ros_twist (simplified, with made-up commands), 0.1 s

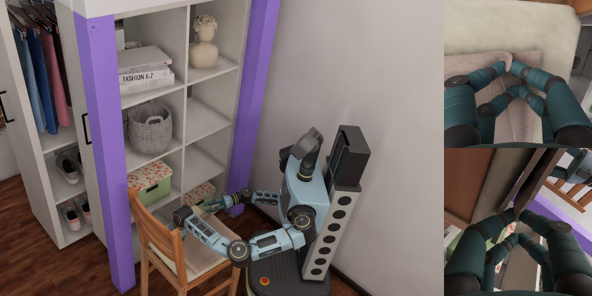R 457 -116 497, 90 43 -6, -20 54 81, 0, tips 20 -5 131, 19 6 132, -19 5 132, -19 -5 132. L 609 99 489, 21 -14 -97, 70 -67 25, 0, tips 19 -3 128, 19 -19 128, -19 -3 131, -19 6 132. Camera 480 1270 1955, -3 -79 -61, -100 -2 9

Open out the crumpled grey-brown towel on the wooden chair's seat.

right_twist: {linear: {x: 0.000, y: 0.000, z: 0.000}, angular: {x: 0.00, y: 0.00, z: 0.00}}
right_gripper: {position: 0.000}
right_thumb: {thumb_x: 0.000, thumb_y: 0.000, thumb_z: 0.000}
right_index: {index_x: 0.000, index_y: 0.000, index_z: 0.000}
right_middle: {middle_x: 0.000, middle_y: 0.000, middle_z: 0.000}
right_ring: {ring_x: 0.000, ring_y: 0.000, ring_z: 0.000}
left_twist: {linear: {x: 0.000, y: 0.000, z: 0.000}, angular: {x: 0.00, y: 0.00, z: 0.00}}
left_gripper: {position: 0.000}
left_thumb: {thumb_x: 0.000, thumb_y: 0.000, thumb_z: 0.000}
left_index: {index_x: 0.000, index_y: 0.000, index_z: 0.000}
left_middle: {middle_x: 0.000, middle_y: 0.000, middle_z: 0.000}
left_ring: {ring_x: 0.000, ring_y: 0.000, ring_z: 0.000}
